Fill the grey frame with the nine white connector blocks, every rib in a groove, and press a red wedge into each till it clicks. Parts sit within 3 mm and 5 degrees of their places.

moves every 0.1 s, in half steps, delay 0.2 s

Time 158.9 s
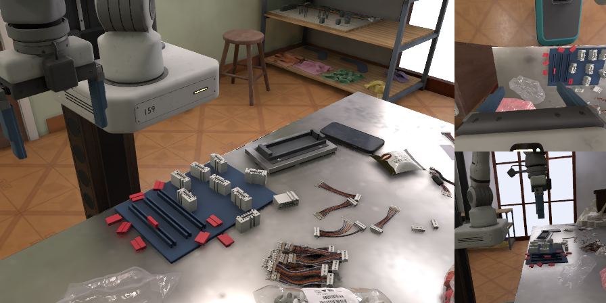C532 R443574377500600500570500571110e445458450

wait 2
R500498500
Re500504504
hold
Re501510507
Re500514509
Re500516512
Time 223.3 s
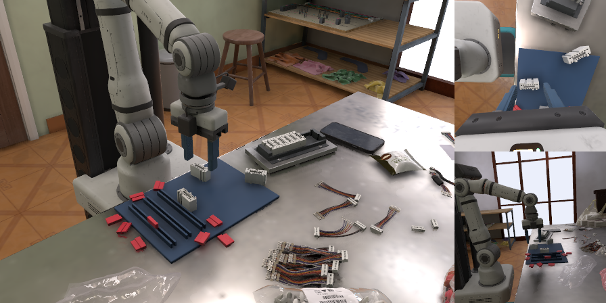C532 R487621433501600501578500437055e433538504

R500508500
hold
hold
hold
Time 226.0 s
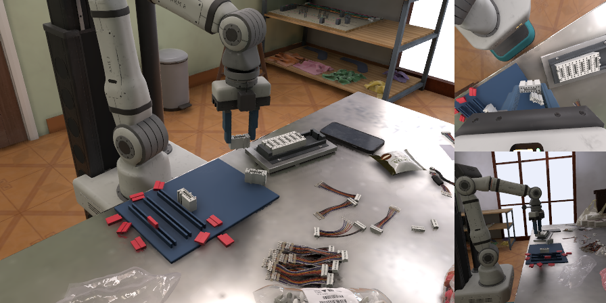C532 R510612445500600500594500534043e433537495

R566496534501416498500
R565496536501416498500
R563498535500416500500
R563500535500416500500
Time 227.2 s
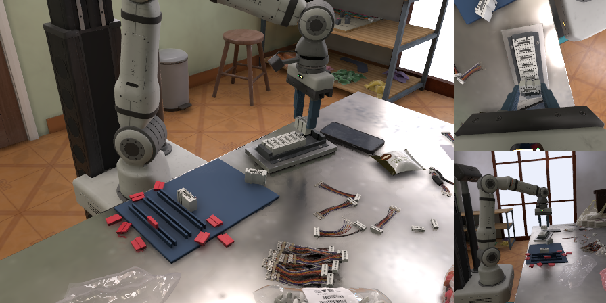C532 R547612464500600501455499589043e458536484

R500500500
hold
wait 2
R497504501
R495508502
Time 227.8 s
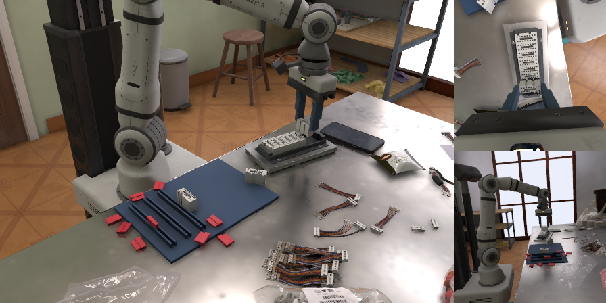C532 R548614465500600501451499587043e459537484

R496514500501498498500
R498520499
R500524500502500501500
R500522500
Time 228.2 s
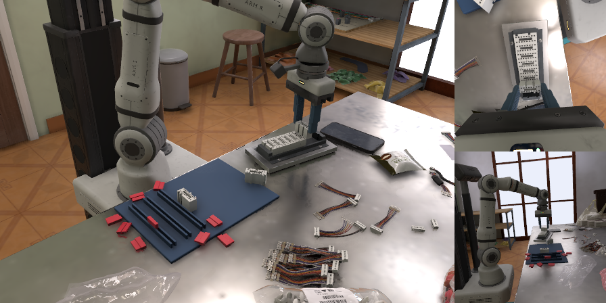C532 R547616465501600501451499587043e458536484

R500520500
R498518499
hold
hold
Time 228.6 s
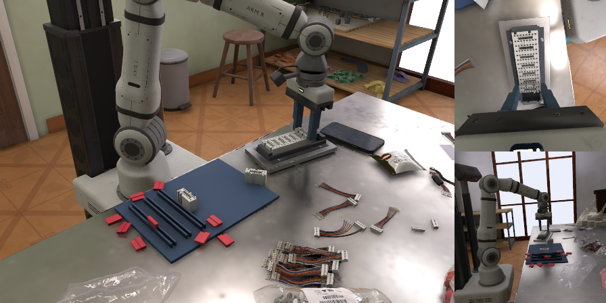C532 R548620465500600502451499587043e460537484

R499500502500500500500
hold
R500500500500500500510
R500500500500500500507
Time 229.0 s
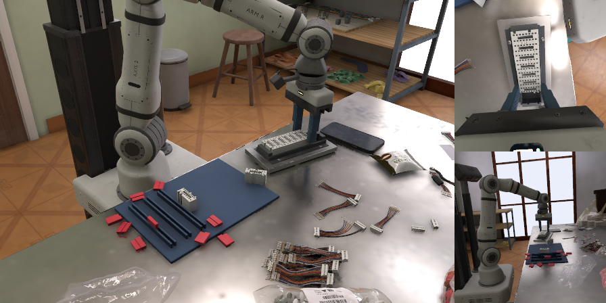C532 R547622465501600501451499587043e460537484

hold
hold
R500498500500500500504
R500488500
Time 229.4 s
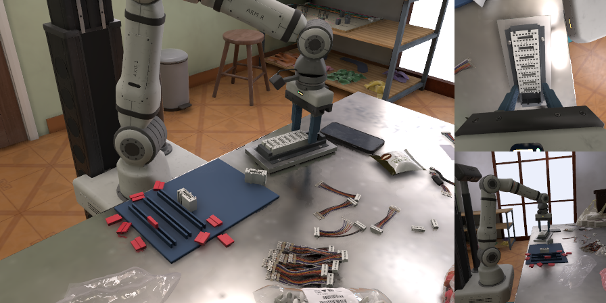C532 R547622465501600501451499587050e460537484

R497478498
R484474487
R469476474500498500500
R447480452500496500500
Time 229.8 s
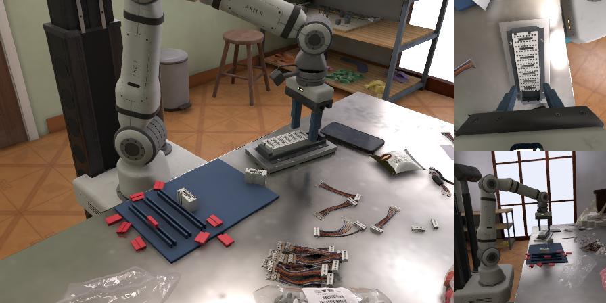C532 R547619464501600501451499587055e459537484

R424484435500496500500
R411490421500494500500
R404494417499494502500
R402500413497494501500
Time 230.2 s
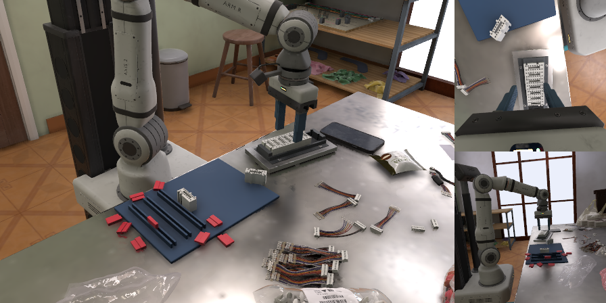C532 R534615453501600502449499586055e450536485

R400502412497494501500
R400504412499494502500
R402506413499494502500
R402510413497494501500
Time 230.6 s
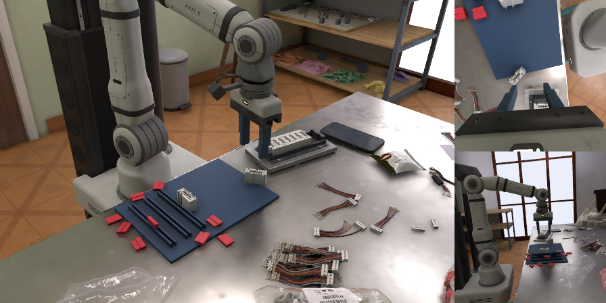C532 R513615435501600501445500583055e441536490

R404514414497494501500
R413516422496494503500
R428518437498494503500
R451522457
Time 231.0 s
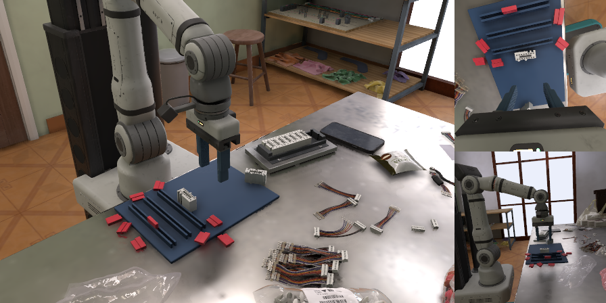C532 R492617417502600501441500581055e441536493

R472526473
R488526489
R496522495
R500514500
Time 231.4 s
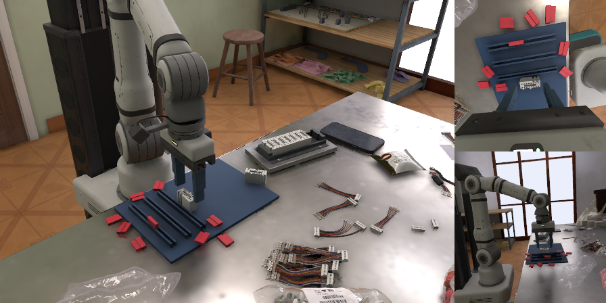C532 R483622409501600501440500580055e444536490

hold
R500500500
hold
hold
hold
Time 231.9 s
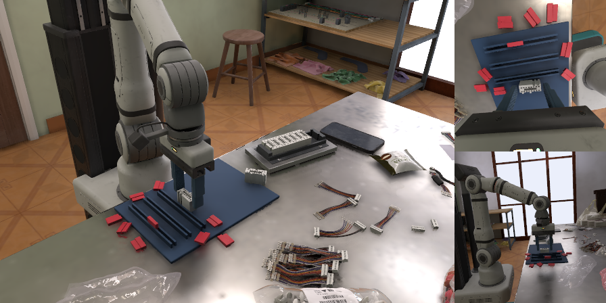C532 R482624409500600500439500580055e445536489

R500498500
R498498499500500500460
R498498499500500500460
R498500499500500500460
R500500500500500500460
R500500500500500500490
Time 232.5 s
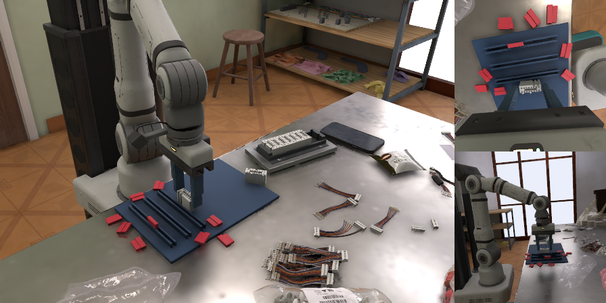C532 R482624409500600500440500580047e445536489

R500500500500500500490
R500498500500500500490
R499490502
R501478503
R512470511
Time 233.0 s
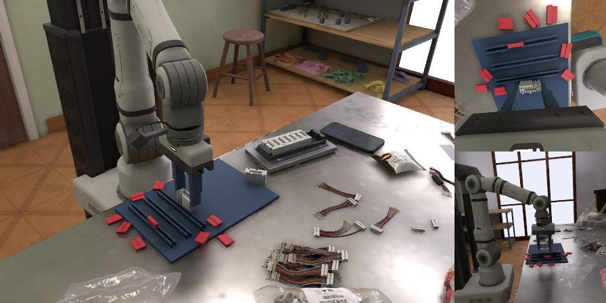C532 R482624409500600500440500580043e445536489

R527466522
R547468540500502500500
R566472555501504498500
R581476568501506498500
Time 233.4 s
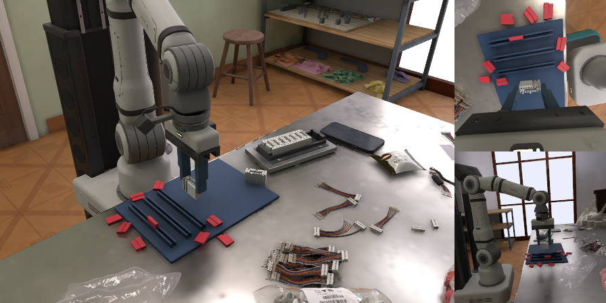C532 R486617413500600500440500580043e443536491

R591480576501506498500
R593484579501506498500
R593486579503506499500
R593490579503506499500
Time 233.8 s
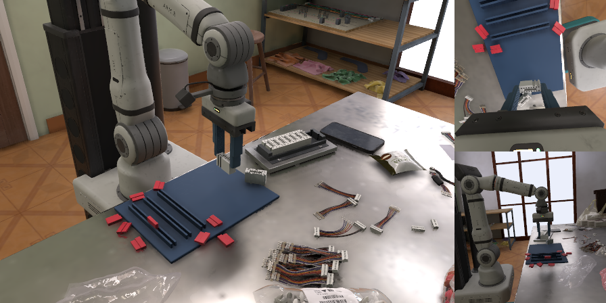C532 R504612427500600500443500582043e440536493

R595492580503506499500
R594494582501506498500
R593498579501506498500
R593502579503506499500
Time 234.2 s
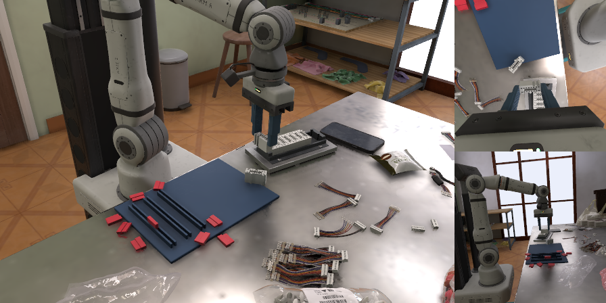C532 R524610444500600500447500585043e443536488

R592506577503504499500
R581510568501504498500
R566512555501504498500
R544514536
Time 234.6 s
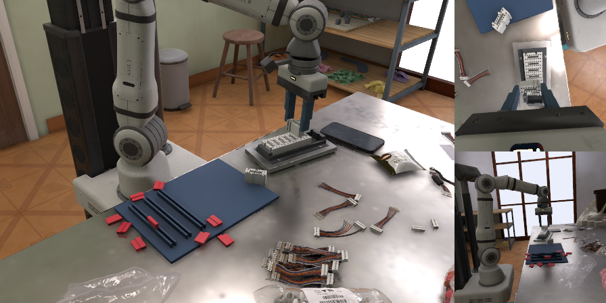C532 R543611460500600500450500586043e453536484

R525516521
R509510509
hold
R500500500500502500500
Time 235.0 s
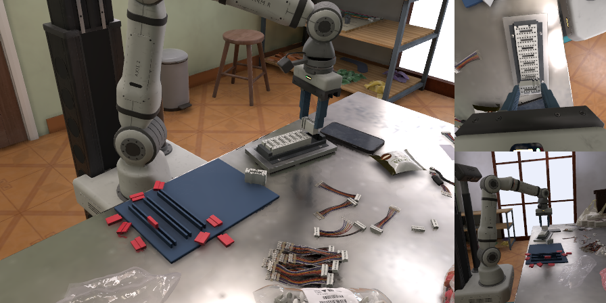C532 R551614467500600501451499587043e461537484

hold
hold
R498502499
R498506499503500499500
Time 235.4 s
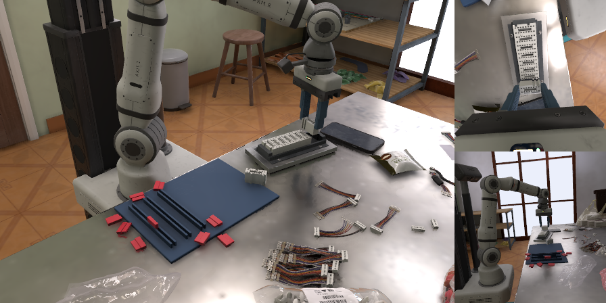C532 R551614467500600501452499588043e462537484

R498514499
R498520499
R498522499
R500522500
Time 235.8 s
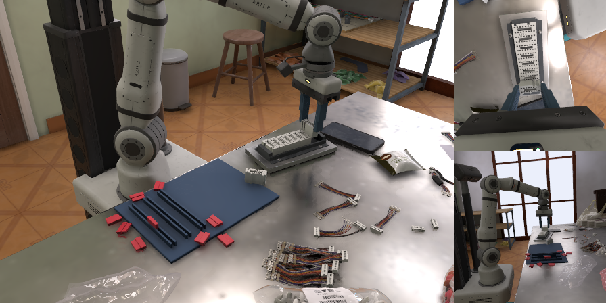C532 R551616467500600502452499588043e462537484

R500522500
R500518500
R500510500
hold
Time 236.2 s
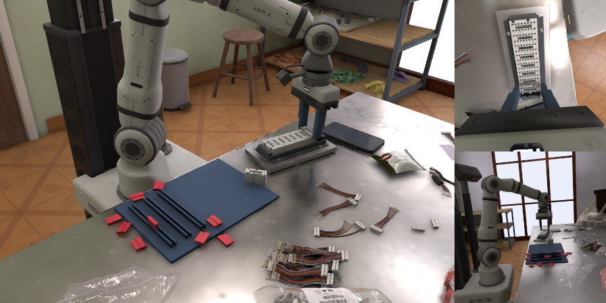C532 R551621467500600502452499588043e463537483

hold
R500500500500500500510
R500500500500500500507
hold
hold
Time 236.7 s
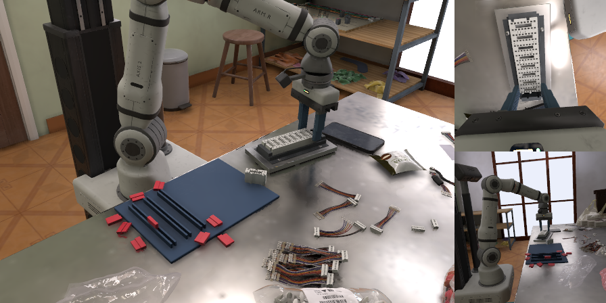C532 R551621467500600502452499588043e463537483

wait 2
R500494500500500500505
R500482500
R496476495500506500500
R490476490500518500500
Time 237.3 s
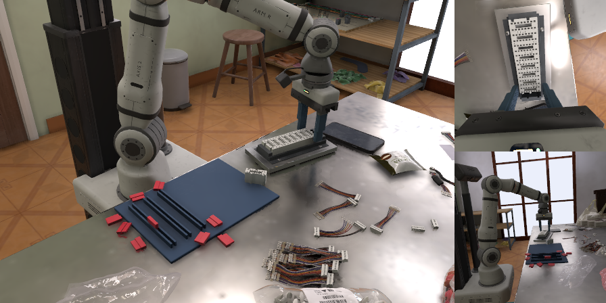C532 R551621467500600502452499588050e463537483

R482478479500536500500
R473482467500556500500
R464488457500572500500
R458492452499582502500
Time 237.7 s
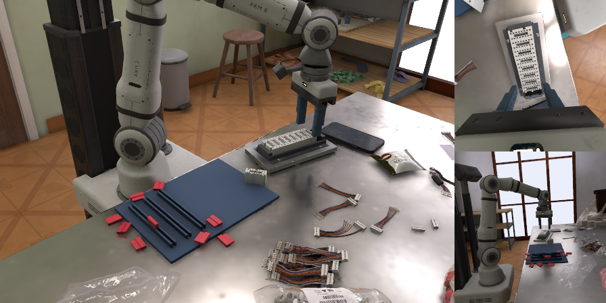C532 R549616464501600502464499593055e460537483

R454494447499588502500
R454498447499590502500
R453500449499588502500
R456502448499588502500
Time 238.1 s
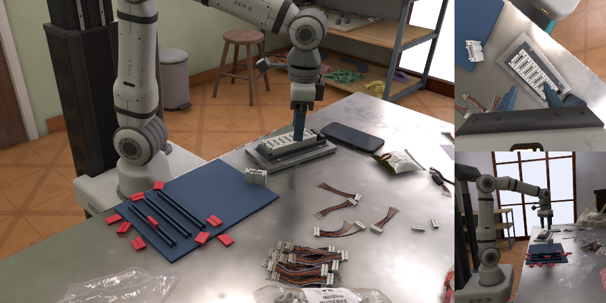C532 R540614454501600501522499598055e454536484

R454504447500588500500
R454504447500590500500
R454506447501590503500
R456510448501588503500
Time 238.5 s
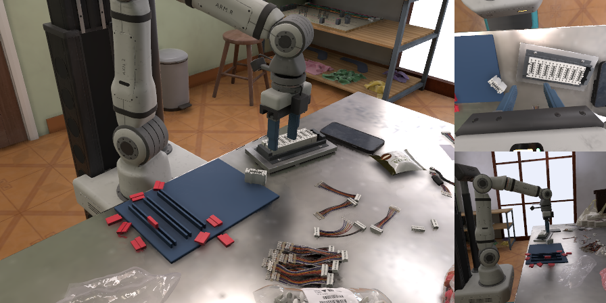C532 R530615443501600501577499563055e449536485

R458514452500582500500
R463516459500572500500
R474518469499554502500
R483522481499532502500
